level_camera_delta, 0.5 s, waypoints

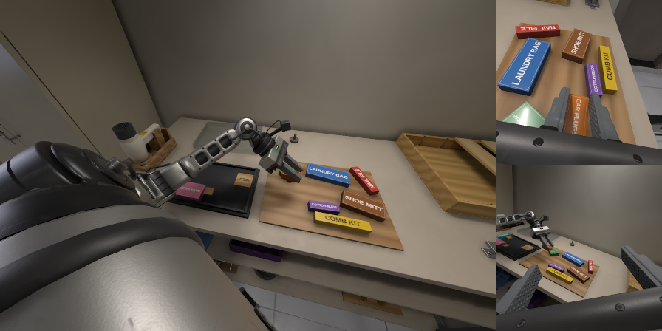R 376 143 -93, -19 7 98, 88 -43 20, 110. L 152 370 350, 78 56 -29, -35 0 -94, 28. Base. Head 42 44. Camera 473, 0 69 72, 100 0 0

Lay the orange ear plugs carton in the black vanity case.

R500500500 L378511577500487500498 B500500500 E499500
